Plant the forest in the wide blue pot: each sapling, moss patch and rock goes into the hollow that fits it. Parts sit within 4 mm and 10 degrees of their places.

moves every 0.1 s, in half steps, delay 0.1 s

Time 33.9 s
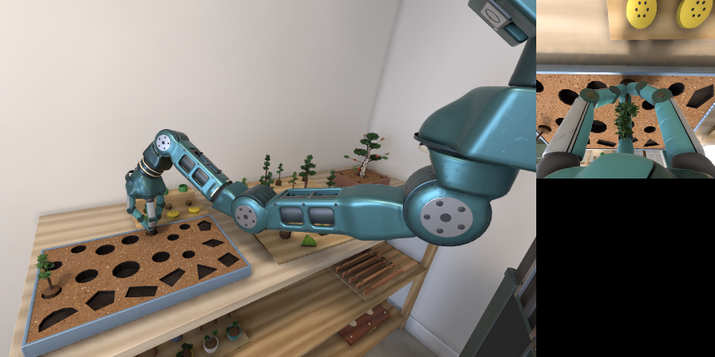C522 R424605401500600500600500507003t500493651i509505653m489506653e496572375

Rt500493500i505503499m495503499
Rt500487501i510506500m490506500
Rt500482502i514508501m486508501
Rt500483501i514508501m487508501
Rm492505501
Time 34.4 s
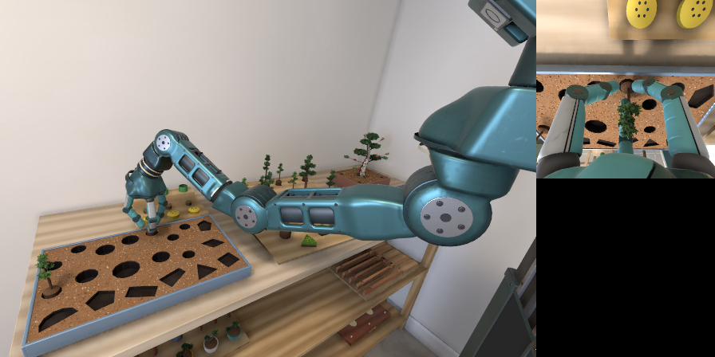C522 R424605401500600500600500507030t500477652i520511652m479512652e496572375

hold
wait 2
Rt500499501
R500494500
R502480499e500484500
R500462500e500466500
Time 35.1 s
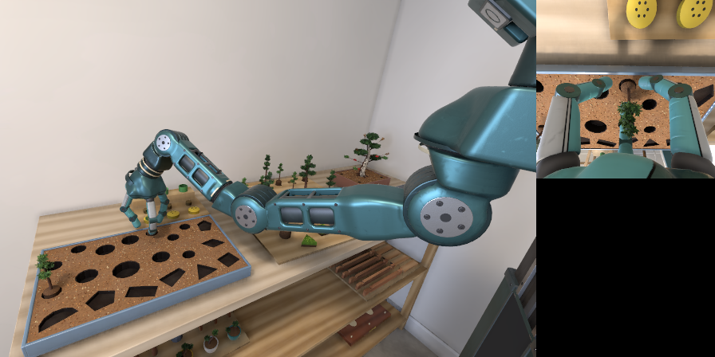C522 R424605401500600500600500507046t500469653i527516653m473516653e496571375

R500452500e500454500
R500456500e500454500
R500468500e502466499
R500486500
hold
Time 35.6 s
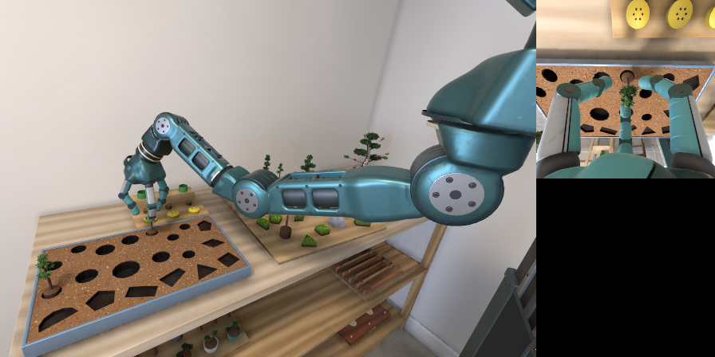C522 R424595401500600500600500507046t500468653i527516653m473516653e496562375

hold
hold
hold
R502488499
R500474500
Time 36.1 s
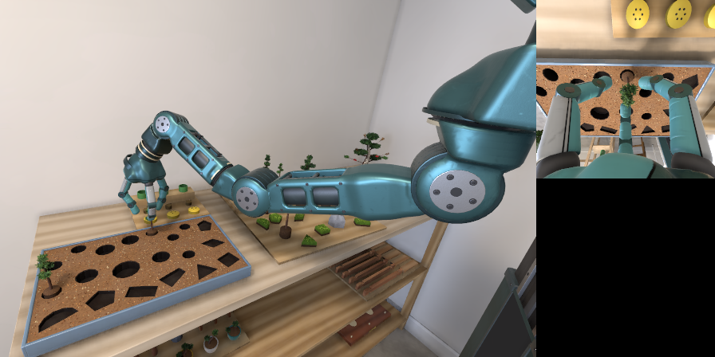C522 R424594401500600500600500507046t500468653i527516653m473516653e496561375

R500456500
R500444500
R503438501
R507440501
R522450502500498500500
